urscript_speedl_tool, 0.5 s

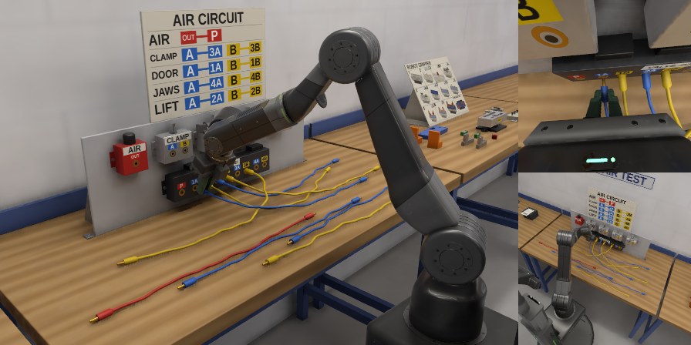R -157 486 1230, -35 87 35, 70 0 71, 12. Base. Camera 555, 0 34 94, 100 1 0

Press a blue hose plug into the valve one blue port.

speedl(in_tool([0.019, 0.000, 0.010, 0.00, 0.00, 0.00]), a=5)
rq_move(255)
set_base([0.000, 0.000, 0.000])
